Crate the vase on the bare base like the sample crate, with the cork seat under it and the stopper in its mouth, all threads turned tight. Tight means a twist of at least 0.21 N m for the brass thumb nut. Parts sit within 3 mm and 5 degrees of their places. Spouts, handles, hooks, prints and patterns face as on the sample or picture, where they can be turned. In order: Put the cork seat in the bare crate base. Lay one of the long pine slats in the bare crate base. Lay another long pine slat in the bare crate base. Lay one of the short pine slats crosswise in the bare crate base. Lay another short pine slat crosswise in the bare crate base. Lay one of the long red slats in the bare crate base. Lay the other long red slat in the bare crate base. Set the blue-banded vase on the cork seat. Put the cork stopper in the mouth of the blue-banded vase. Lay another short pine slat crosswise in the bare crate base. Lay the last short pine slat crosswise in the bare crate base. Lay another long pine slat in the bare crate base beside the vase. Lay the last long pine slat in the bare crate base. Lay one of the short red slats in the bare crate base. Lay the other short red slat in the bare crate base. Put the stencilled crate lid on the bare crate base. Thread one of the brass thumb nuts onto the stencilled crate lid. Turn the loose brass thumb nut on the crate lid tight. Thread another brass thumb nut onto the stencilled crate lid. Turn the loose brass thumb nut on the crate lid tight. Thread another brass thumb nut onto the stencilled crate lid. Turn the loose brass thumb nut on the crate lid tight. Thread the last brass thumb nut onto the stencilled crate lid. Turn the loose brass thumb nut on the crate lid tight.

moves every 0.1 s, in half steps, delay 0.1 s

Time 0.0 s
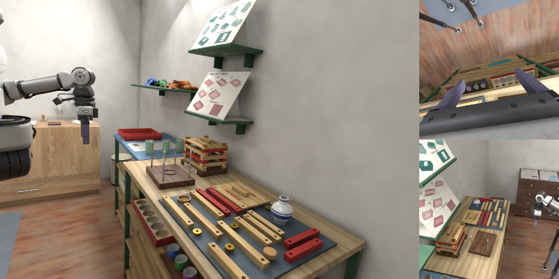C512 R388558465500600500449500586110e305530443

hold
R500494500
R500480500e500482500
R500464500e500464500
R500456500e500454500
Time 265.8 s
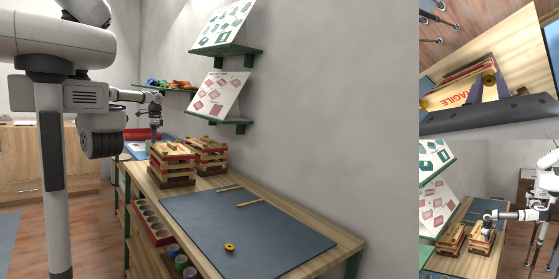C512 R432577555500600500472500596027e370518489

R500502500502558499500
R501500502500588500500
R503500501500606500500e493528505
R503500501500616500500
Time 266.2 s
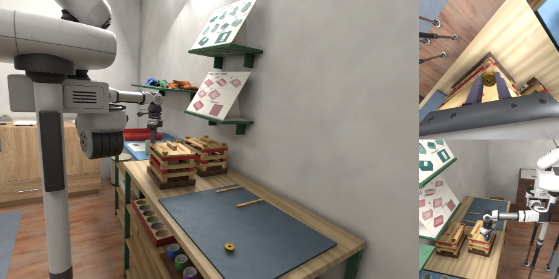C512 R432577555499600500509500600027e370520489

R503500501499618498500
R503500501499618498500
R503500501500618500500
R503500501500620500500
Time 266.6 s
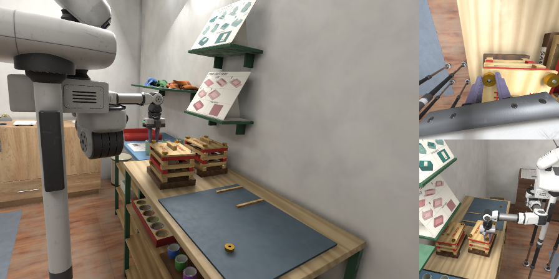C512 R432577555500600501585500552027e369526490

R503500501500620500500
R503500501500618500500
R502500499498618501500
R502500499498618501500
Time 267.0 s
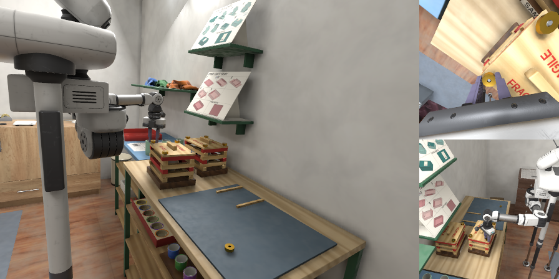C512 R433577555500600501595500470027e368529491

R502500499500618500500
R502500499500618500500
R502498499500620500500
R502498499500620500500e502518505
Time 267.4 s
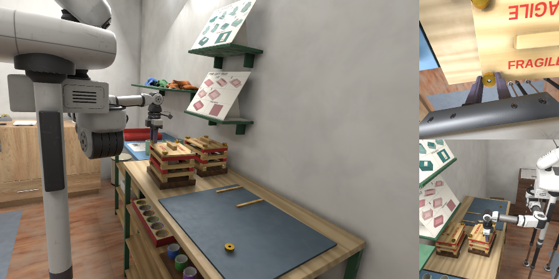C512 R433577555500600501551501414027e368531491

R502498499500618500500
R502498499500618500500
R502498499500618500500
R500498500501620502500
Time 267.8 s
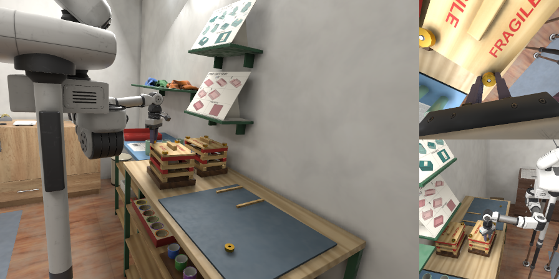C512 R433577555500600501469501405027e368534492

R500498500501620502500e503490501
R500498500500618500500e502482499
R500498500500618500500
R500498500500618500500
